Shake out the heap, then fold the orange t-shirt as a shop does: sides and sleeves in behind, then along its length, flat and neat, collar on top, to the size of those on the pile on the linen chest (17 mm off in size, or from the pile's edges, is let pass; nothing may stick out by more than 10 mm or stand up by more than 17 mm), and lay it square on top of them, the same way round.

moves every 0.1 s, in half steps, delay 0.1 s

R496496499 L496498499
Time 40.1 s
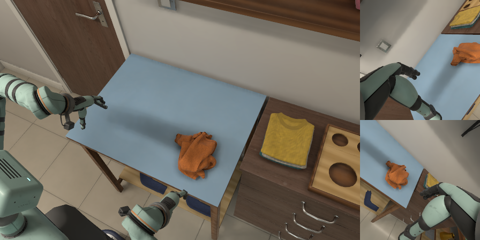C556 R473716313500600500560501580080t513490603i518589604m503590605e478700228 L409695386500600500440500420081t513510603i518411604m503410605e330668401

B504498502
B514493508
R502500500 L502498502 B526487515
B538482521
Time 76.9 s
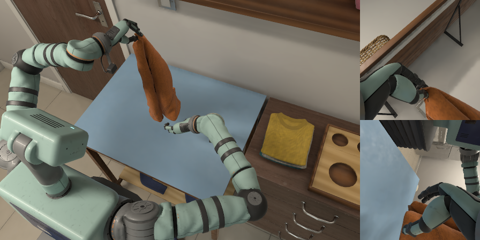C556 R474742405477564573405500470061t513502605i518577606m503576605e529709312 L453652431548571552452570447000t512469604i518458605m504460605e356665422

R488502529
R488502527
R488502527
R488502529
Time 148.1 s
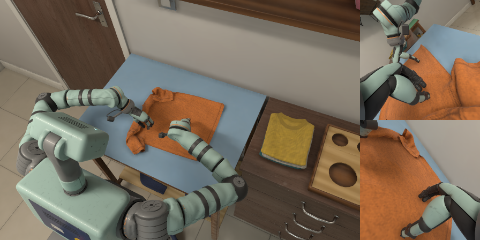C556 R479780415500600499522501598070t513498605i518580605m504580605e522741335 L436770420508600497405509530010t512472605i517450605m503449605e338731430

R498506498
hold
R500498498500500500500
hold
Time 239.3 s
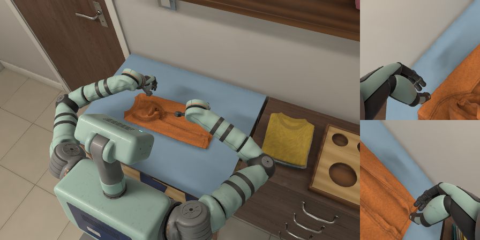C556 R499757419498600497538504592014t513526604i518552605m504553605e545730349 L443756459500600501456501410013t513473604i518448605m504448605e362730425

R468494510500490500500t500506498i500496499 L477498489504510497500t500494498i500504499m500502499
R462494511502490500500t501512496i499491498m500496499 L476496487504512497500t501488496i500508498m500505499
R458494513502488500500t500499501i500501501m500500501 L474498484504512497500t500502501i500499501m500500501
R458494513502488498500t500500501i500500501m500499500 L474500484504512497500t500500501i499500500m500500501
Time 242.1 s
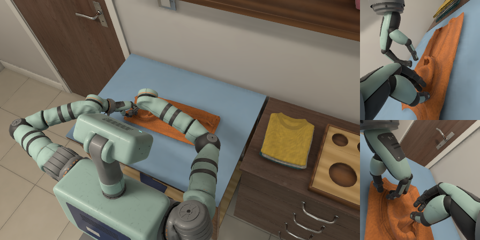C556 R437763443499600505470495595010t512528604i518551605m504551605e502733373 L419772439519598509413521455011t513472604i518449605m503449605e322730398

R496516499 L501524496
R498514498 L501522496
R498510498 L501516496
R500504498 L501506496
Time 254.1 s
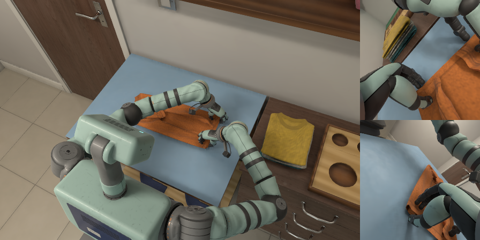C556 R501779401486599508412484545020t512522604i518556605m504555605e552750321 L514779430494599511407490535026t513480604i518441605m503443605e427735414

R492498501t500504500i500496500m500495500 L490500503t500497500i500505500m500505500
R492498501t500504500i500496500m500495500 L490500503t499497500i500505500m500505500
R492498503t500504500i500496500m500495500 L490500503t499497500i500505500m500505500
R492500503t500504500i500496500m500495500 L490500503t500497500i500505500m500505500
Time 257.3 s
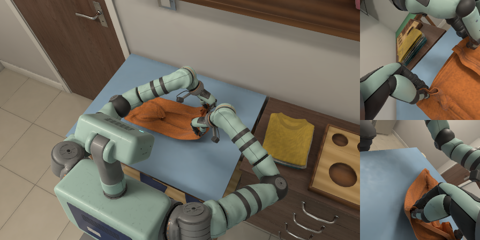C556 R493761404495600502411495546000t512531605i518542605m504543606e553736333 L506761434503600508407500536000t512470605i518459605m503461606e416732421

R472462510497498494500 L472462510497500494500
R472464510497498494500 L470464512497502496500
R470466510497500496500 L470468512497502496500
R468468512499500496500 L470470510495502495500
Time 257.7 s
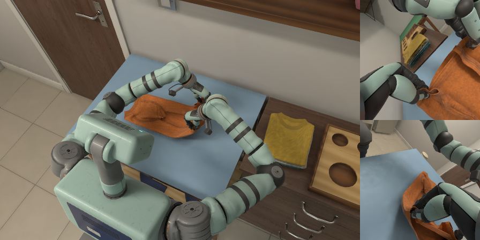C556 R488753407500600500411500545000t512530605i518542605m504543606e551729341 L500753437507600505407505537000t512470605i518459605m503461606e410730424

R468472512499500494500 L468472512495502495500
R466474512497500494500 L466474514497502496500
R466476514 L466476512497502496500
R468480512499500496500 L466480512497502496500
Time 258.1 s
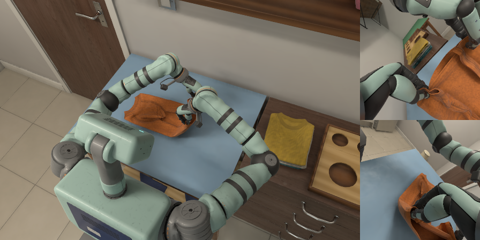C556 R481747410504600498411504545000t512530605i518542605m504543606e547723348 L493747440511599502408509538000t512470605i518459605m503461606e404729426

R473484508 L472484510
R479488507500500498500 L479488507498500498500
R490492503500500498500 L488492502
R496496499
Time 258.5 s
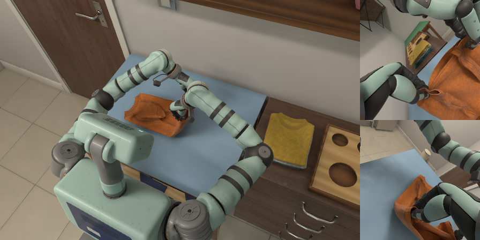C556 R476745412506600497411507545000t512530605i518542605m504543606e542719354 L488745442513599500408512538000t512470605i518459605m503461606e398729428

L500496498
hold
hold
hold
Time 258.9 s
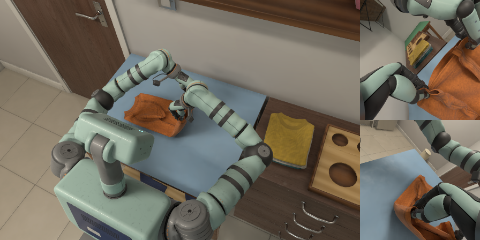C556 R476745413506600497411507545000t512530605i518542605m504543606e542719354 L488745442513599500408512538000t512470605i518459605m503461606e398729428

hold
R496498497
hold
hold
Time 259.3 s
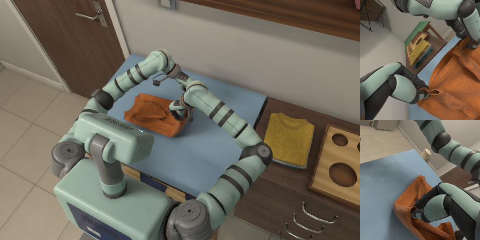C556 R475745413506600497411507545000t512530605i518542605m504543606e542719354 L488745442513599500408512538000t512470605i518459605m503461606e398729428

hold
hold
B500505500
B499517500
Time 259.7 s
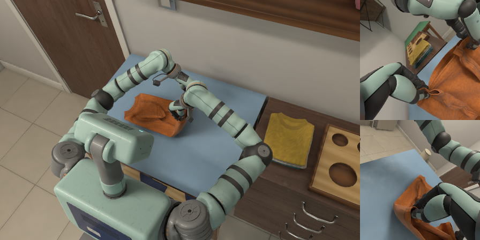C556 R475745413506600497411507545000t512530605i518542605m504543606e542719354 L488745442513599500408512538000t512470605i518459605m503461606e398729428

B498532500
B498545500
B498553500
B497556500
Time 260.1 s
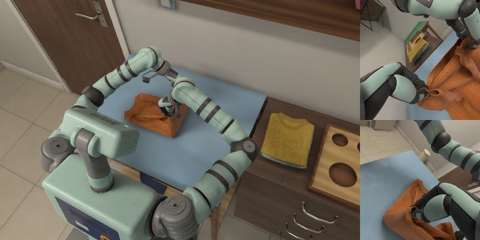C556 R461745419506600497411507545000t512530605i518542605m504543606e530719360 L474745449513599500408512538000t512470605i518459605m503461606e386729433

B497554500
B497547500
B498536500
B499522500
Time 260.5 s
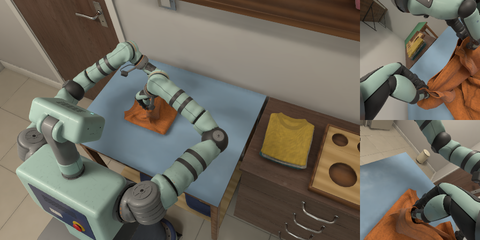C556 R438745429507600497411508545000t512530605i518542605m504543606e506719370 L451745459514599500408513538000t512470605i518459605m503461606e362729444

hold
hold
hold
hold
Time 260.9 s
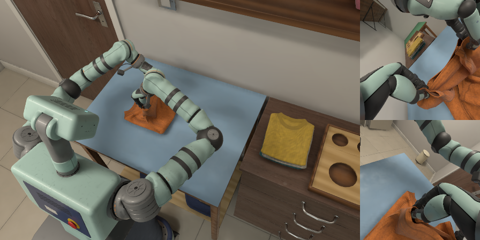C556 R438745430506600497411507545000t512530605i518542605m504543606e504720371 L451745459513599500408512538000t512470605i518459605m503461606e361729445

hold
hold
hold
hold
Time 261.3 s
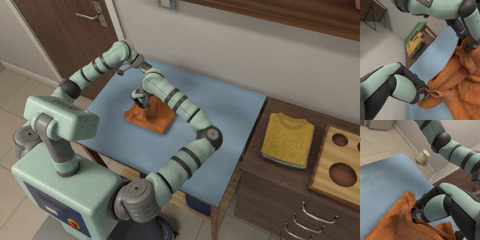C556 R437745430506600497411507545000t512530605i518542605m504543606e504719372 L450745460513599500408512538000t512470605i518459605m503461606e361729445

hold
hold
hold
R492502501498500498500 L492500501500500498500
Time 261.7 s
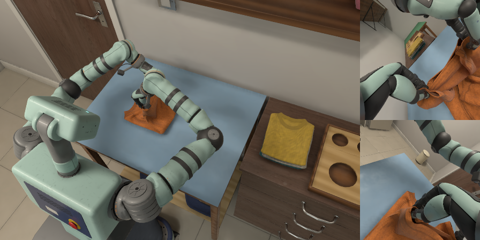C556 R438745430506600497411507545000t512530605i518542605m504543606e504719371 L450745459513599500408512538000t512470605i518459605m503461606e361729445

R485506504499500496500 L488506502499500496500
R479510505499498494500 L481512506497502496500
R475514507497498492500 L477516509495502493500
R472518510495498491500 L472518510495502491500
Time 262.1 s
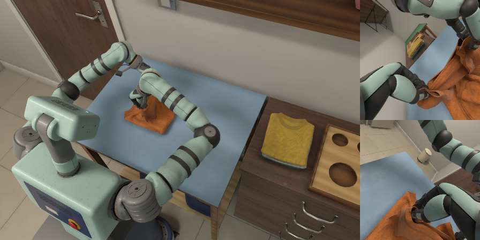C556 R434747431510599495411511544000t512530605i518542605m504543606e501719374 L447747461516599498409516539000t512470605i518459605m503461606e358731445

R470522512495498491500 L473520508495502491500
R470524510495500489500 L473524508495502493500
R473522508497500490500 L475524509495502493500
R473524508497498492500 L475526509495502493500
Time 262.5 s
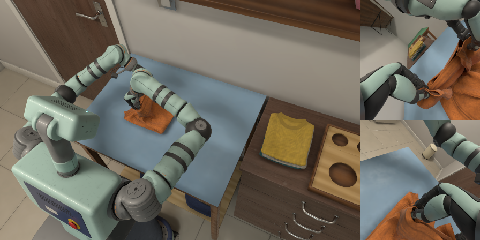C556 R428753434519598491412521543000t512530605i518542605m504542606e493719381 L441753463523597493411524539000t512470605i518459605m503461606e351738444

R475526509497498492500 L475526509497502494500
R475526509497498492500 L477526509497502494500
R475526507497498492500 L477526509495500493500
R477528507497500492500 L477530507495500493500
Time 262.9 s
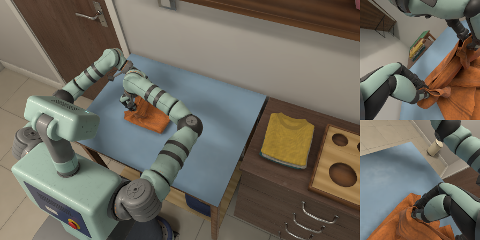C556 R422760436525596489413528540000t512530605i518542605m504542606e485720385 L436760466528595490413530539000t512470605i518459605m503461606e347744442

R481530508497500492500 L481530506497502494500
R483532506497498492500 L483530506497502494500
R485532504495498491500 L485532504495502493500
R488530502495500491500 L490532503495502493500
